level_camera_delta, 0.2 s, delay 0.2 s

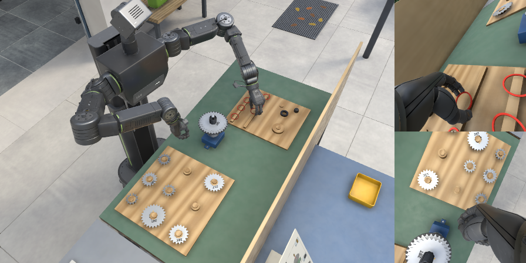R -79 1062 864, 65 57 50, -46 82 -35, 0, tips 18 57 92, 18 69 105, 4 70 105, -8 27 57, -17 28 51. L 239 1216 1102, 1 100 -3, -45 3 89, 37, tips 13 -15 104, 20 -64 106, 5 -64 105, -9 -35 51, -18 -34 47. Base. Camera 1259, -3 78 63, 100 4 0

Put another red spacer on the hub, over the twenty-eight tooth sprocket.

R500500500t499499500m500500500r500500501l501500500 L500493500500500500485t500496499i500502500m500502499r500500500l500500500
